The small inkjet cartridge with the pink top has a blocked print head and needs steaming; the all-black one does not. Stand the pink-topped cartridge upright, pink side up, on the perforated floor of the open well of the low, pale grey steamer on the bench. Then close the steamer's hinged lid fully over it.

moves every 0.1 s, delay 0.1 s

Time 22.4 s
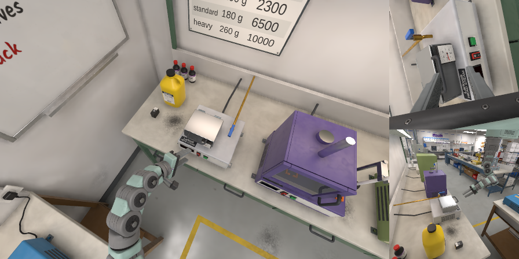C563 R489686309555561557472578443046e443657214

hold
hold
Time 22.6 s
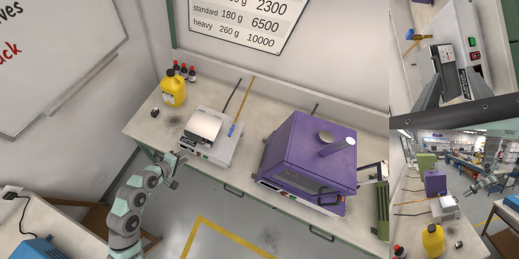C563 R489686309555561557472578443046e443657214

hold
hold
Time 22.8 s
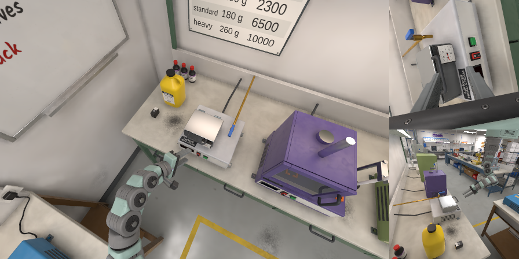C563 R489686309555561557472578443046e443657214

hold
hold
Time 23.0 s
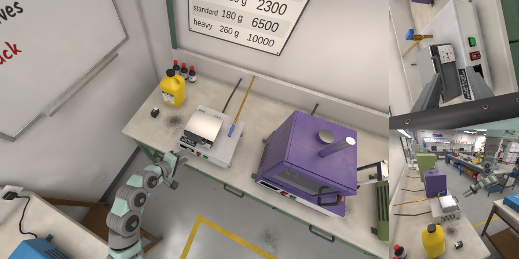C563 R489686309555561557472578443046e443657214

done
